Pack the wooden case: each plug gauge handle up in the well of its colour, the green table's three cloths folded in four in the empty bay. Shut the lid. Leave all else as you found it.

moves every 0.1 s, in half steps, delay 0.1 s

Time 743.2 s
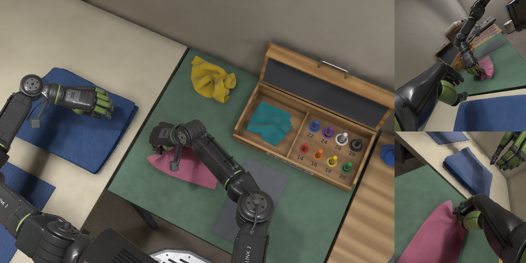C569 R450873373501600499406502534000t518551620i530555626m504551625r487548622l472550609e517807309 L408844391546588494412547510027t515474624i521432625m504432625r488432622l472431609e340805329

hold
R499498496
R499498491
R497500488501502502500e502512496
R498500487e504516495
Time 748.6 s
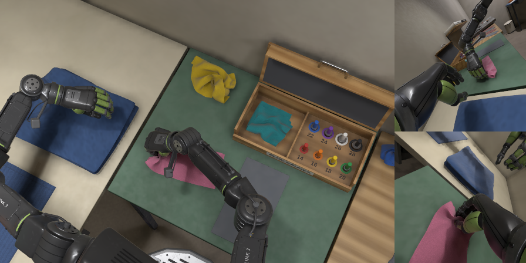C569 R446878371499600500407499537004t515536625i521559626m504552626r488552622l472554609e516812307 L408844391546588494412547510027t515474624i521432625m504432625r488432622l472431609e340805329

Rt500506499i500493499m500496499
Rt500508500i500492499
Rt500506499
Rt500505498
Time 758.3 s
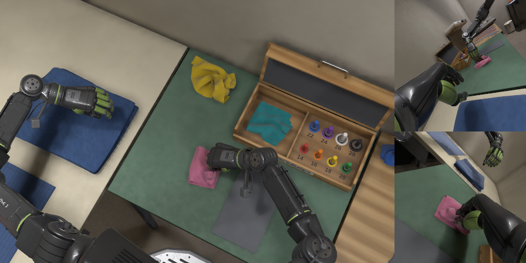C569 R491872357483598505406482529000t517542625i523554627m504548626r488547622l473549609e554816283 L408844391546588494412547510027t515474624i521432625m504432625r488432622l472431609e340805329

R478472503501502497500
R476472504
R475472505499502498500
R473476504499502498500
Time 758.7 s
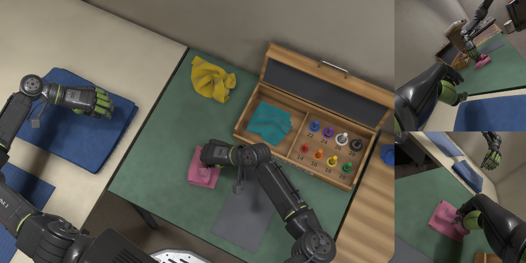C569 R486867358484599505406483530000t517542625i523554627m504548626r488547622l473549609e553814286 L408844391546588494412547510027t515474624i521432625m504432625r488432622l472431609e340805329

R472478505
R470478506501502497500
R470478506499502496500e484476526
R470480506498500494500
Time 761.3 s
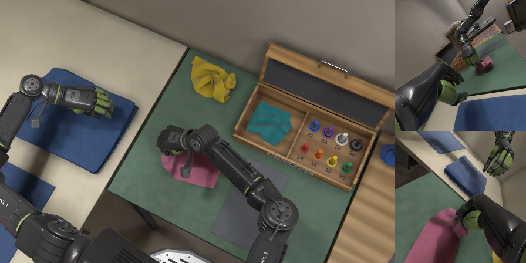C569 R457864367496600502406495534000t517542625i523554627m504548626r488547622l473549609e532807304 L408844391546588494412547510027t515474624i521432625m504432625r488432622l472431609e340805329

R528496488503500508500
R530494487503498508500
R531494486503498508500
R531498486501498509500
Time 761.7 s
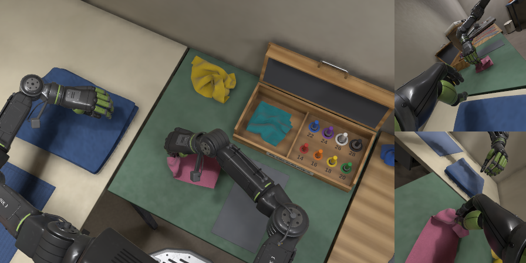C569 R462863365491599504406490533000t517542625i523554627m504548626r488547622l473549609e538808300 L408844391546588494412547510027t515474624i521432625m504432625r488432622l472431609e340805329

R533500487501498509500
R533502487503498508500
R533504487504500509500
R532504490504500509500
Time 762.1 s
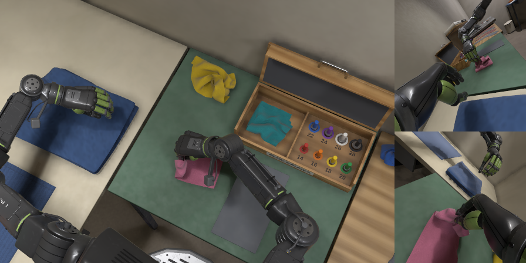C569 R469864363484599505407484532000t517542625i523554627m504548626r488547622l473549609e544812295 L408844391546588494412547510027t515474624i521432625m504432625r488432622l472431609e340805329

R531506489503498508500
R531508489502498506500e515510483
R529510490502498506500e513510484
R530512491502498506500e509514484
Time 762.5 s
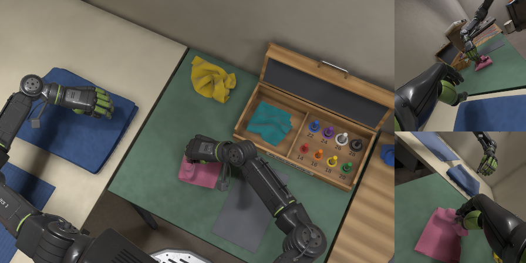C569 R476865361478597507408477531000t517542625i523554627m504548626r488547622l473549609e548815289 L408844391546588494412547510027t515474624i521432625m504432625r488432622l472431609e340805329

R528516491501498504500
R526518492
R520518494
R513518494499498498500
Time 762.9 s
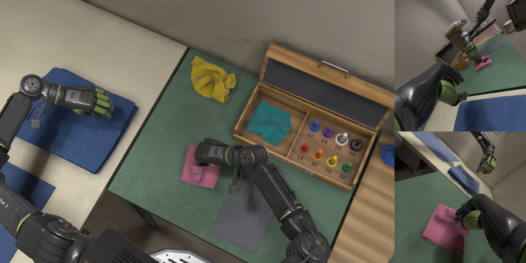C569 R481869360475597508408474529000t517542625i523554627m504548626r488547622l473549609e550818286 L408844391546588494412547510027t515474624i521432625m504432625r488432622l472431609e340805329

R508514494501498497500
R505508497501500497500
hold
hold
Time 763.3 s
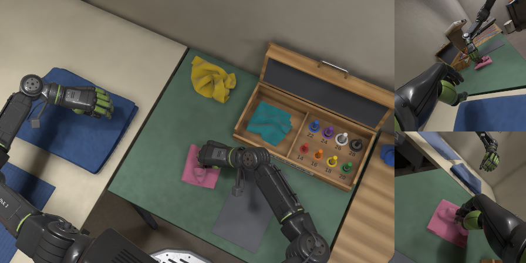C569 R483872359477597507407475529000t517542625i523554627m504548626r488547622l473549609e550820285 L408844391546588494412547510027t515474624i521432625m504432625r488432622l472431609e340805329

R501498497
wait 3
R502498496499500498500t503532483i496480491m501492494r500502500l499502500
Rt500513493i497494496m500505499r500507500l498510501
R505498497499502496500t499489499i498511500m500514500r499518501l498517501
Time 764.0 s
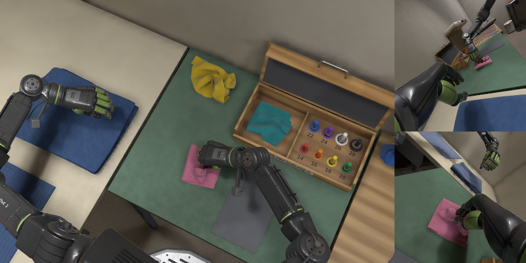C569 R484873359478597507407477529000t517543624i524555627m503547625r488547622l472550609e550819285 L408844391546588494412547510027t515474624i521432625m504432625r488432622l472431609e340805329

R507498495497502492500t498480500i498511498m501520500r500518500l500518500
R507498495497502492500t498476501i499514498m502518499
R505498494497502492500t499485501i499509499m501512500r501509499l501508499
R505498494498502494500t500495500m500505500l501505500
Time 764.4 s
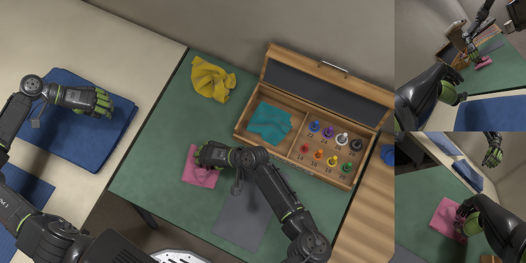C569 R485873359483598505407482531028t515525624i521568625m504568625r487566622l472568609e551818286 L408844391546588494412547510027t515474624i521432625m504432625r488432622l472431609e340805329

R507498495500500493500t500500501i500500501m500501501r500504500
R507500495499502491500m500499500
R507500495497502492500t500501500
R507498495497502492500
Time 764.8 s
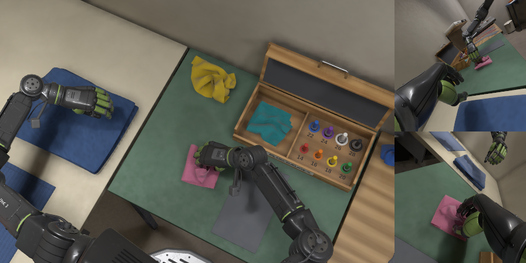C569 R486873358488599504406488532033t515523625i521570626m504570625r488571622l472573609e552816286 L408844391546588494412547510027t515474624i521432625m504432625r488432622l472431609e340805329

R504498495498502494500
R504498495498500494500
hold
hold
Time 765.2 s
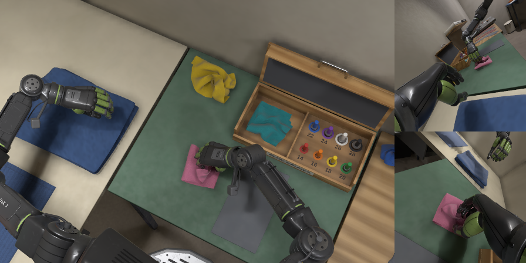C569 R488873358493600502406493533032t515523624i521570626m504570625r488571622l472573609e552814287 L408844391546588494412547510027t515474624i521432625m504432625r488432622l472431609e340805329

hold
R501498497499500498500t500488500i500512500m500512500r500512500l500512500
R501496497t500479500i500521499m500517500r500521500l500520499
R499494498501502497500t500481500m500518500
R497492499499502496500i500511500m500511500
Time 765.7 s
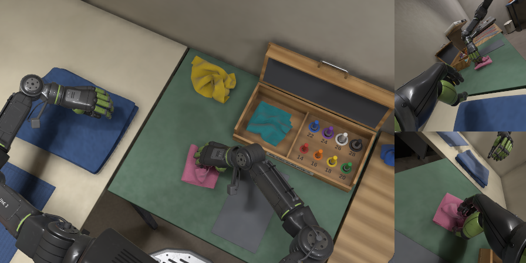C569 R488873358494600502406494533051t515514624i521580626m504580625r488581622l472584610e551813287 L408844391546588494412547510027t515474624i521432625m504432625r488432622l472431609e340805329

R497490499
R497490499498500497500
R496490498498500494500e495482513
R494492499498500494500
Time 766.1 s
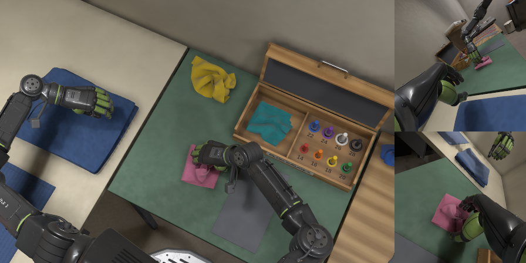C569 R487872358497600501406497534073t515503624i521591626m504590625r488591622l472592608e551812289 L408844391546588494412547510027t515474624i521432625m504432625r488432622l472431609e340805329

R492494496499500496500
R493498493499500496500
R492498491499498496500
R490500490
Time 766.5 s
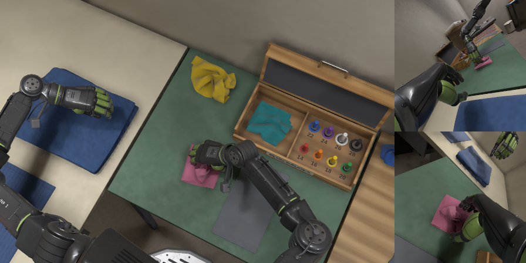C569 R486871358501600500406501534073t515503624i521591626m504590625r488591622l472592608e550809291 L408844391546588494412547510027t515474624i521432625m504432625r488432622l472431609e340805329

R490500490499498498500
R492500491499498498500
R493500493
hold
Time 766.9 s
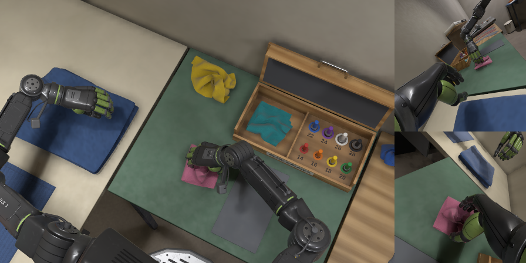C569 R484872356503600499405503532073t515503624i521591626m504590625r488591622l472592608e550809292 L408844391546588494412547510027t515474624i521432625m504432625r488432622l472431609e340805329

R499498496500498500500
hold
R501498497
hold
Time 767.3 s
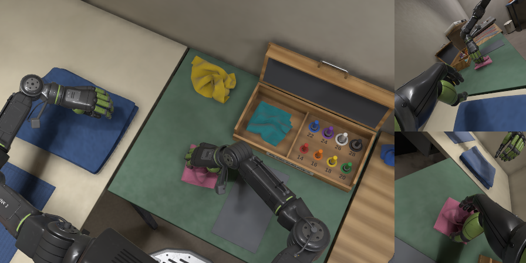C569 R483872356503600499405504531073t515503624i521591626m504590625r488591622l472592608e549809292 L408844391546588494412547510027t515474624i521432625m504432625r488432622l472431609e340805329

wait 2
R502500496
R505504494
R509508492
R512510492502500499500
R513506491
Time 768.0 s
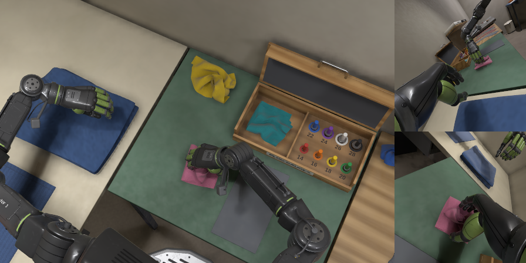C569 R484873355503600499405504532073t515503624i521591626m504590625r488591622l472592608e550809291 L408844391546588494412547510027t515474624i521432625m504432625r488432622l472431609e340805329

R517502489
R518498488
R517498489
R517498489
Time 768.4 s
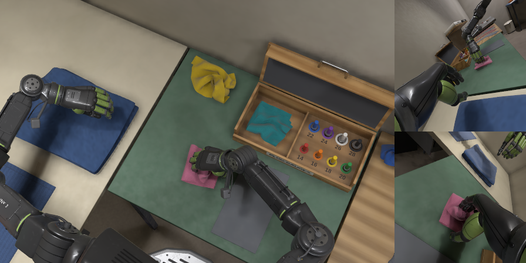C569 R487874353504600499405504532073t515503624i521591626m504590625r488591622l472592608e552810289 L408844391546588494412547510027t515474624i521432625m504432625r488432622l472431609e340805329

R518498490
R518498490
R517500489
R515500490
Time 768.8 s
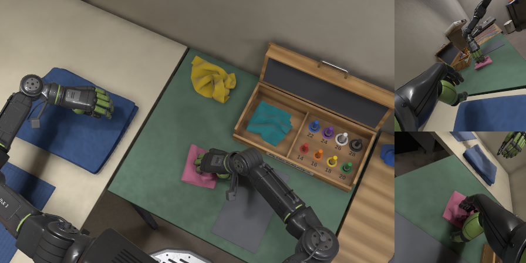C569 R491874352504600499405504532073t515503624i521591626m504590625r488591622l472592608e554810286 L408844391546588494412547510027t515474624i521432625m504432625r488432622l472431609e340805329

R510498493
hold
hold
hold
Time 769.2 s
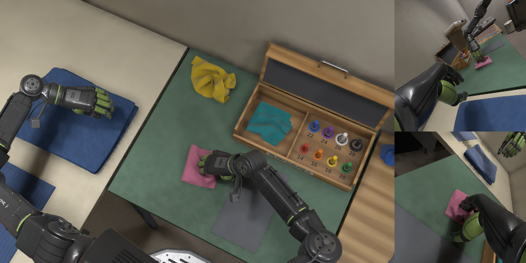C569 R493874350504600499405504532073t515503624i521591626m504590625r488591622l472592608e556810285 L408844391546588494412547510027t515474624i521432625m504432625r488432622l472431609e340805329

hold
R504498495
R504500492
R506500491
R508502490
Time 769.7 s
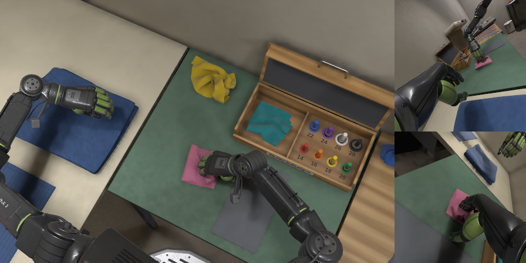C569 R493875350504600499405504531073t515503624i521591626m504590625r488591622l472592608e556810284 L408844391546588494412547510027t515474624i521432625m504432625r488432622l472431609e340805329

R511502488498502501500e507496495
R513502487
R514500488
R513500487
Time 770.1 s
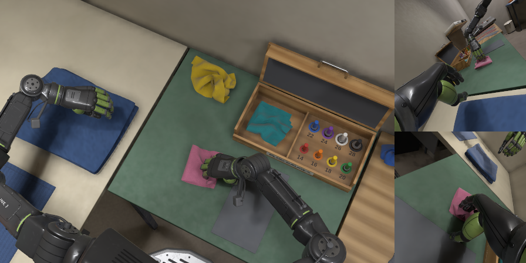C569 R496875348503600498405504532073t515503624i521591626m504590625r488591622l472592608e558809283 L408844391546588494412547510027t515474624i521432625m504432625r488432622l472431609e340805329

R514498488
R514498488
R514498488
R514498488
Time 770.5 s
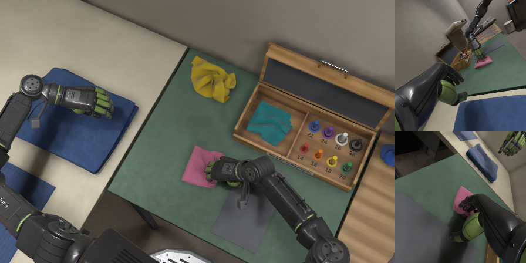C569 R498876346503600498405504532073t515503624i521591626m504590625r488591622l472592608e560810280 L408844391546588494412547510027t515474624i521432625m504432625r488432622l472431609e340805329

R515498490
R515500490
R515500490
R515498490
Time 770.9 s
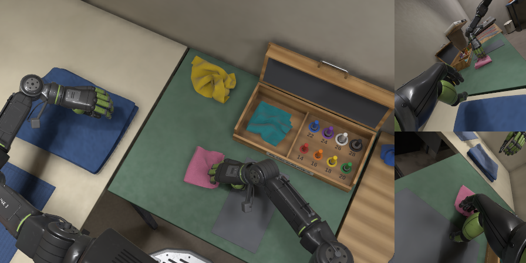C569 R501876344503600498405504532073t515503624i521591626m504590625r488591622l472592608e562810277 L408844391546588494412547510027t515474624i521432625m504432625r488432622l472431609e340805329

R515498490
R514498488
R514500488
R513500491
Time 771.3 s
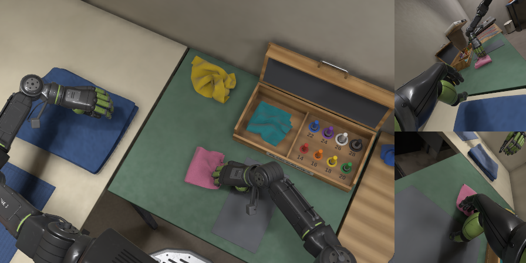C569 R504876342503600498405504532073t515503624i521591626m504590625r488591622l472592608e564809275 L408844391546588494412547510027t515474624i521432625m504432625r488432622l472431609e340805329

R510498493
R505498494
hold
hold
